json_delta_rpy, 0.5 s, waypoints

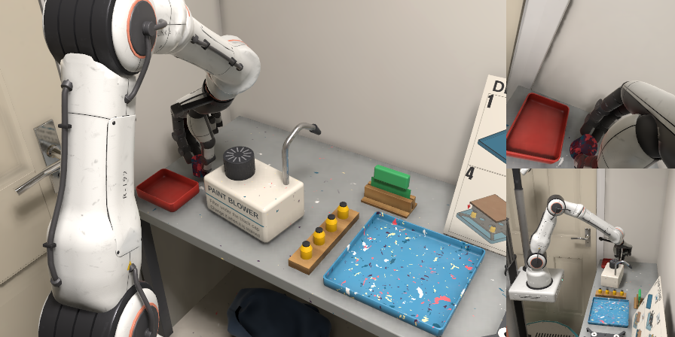R 564 261 908, 0 -1 -100, 34 94 -1, 29, tips 22 40 177, 34 90 178, 9 90 178, -14 58 84, -30 58 76. Base. Camera -210 -448 1603, 66 48 -57, 55 -83 -6

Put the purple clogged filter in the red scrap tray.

{"arm": {"position": {"x": -73.8, "y": 29.7, "z": 15.3}, "rotation": {"roll": -0.1, "pitch": 0.1, "yaw": 0.1}, "grip": 0.10, "thumb": {"thumb_x": 1.0, "thumb_y": 14.1, "thumb_z": -3.8}, "index": {"index_x": -1.0, "index_y": -6.0, "index_z": -1.0}, "middle": {"middle_x": 0.0, "middle_y": -6.9, "middle_z": -2.9}, "ring": {"ring_x": -0.3, "ring_y": 2.5, "ring_z": -4.8}, "little": {"little_x": -0.3, "little_y": 1.4, "little_z": -4.0}}, "base": {"forward": 0.1, "left": -0.1, "turn_left": 0.0}}
